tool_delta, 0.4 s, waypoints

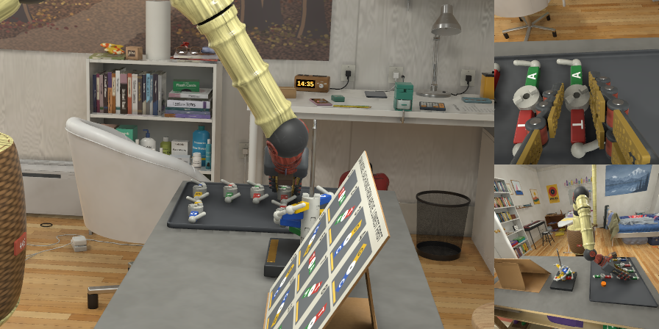R 101 490 1810, 4 58 81, 100 0 -5, 30. Camera 527, 1 24 97, 100 -3 0

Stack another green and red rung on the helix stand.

R549493436488499509470
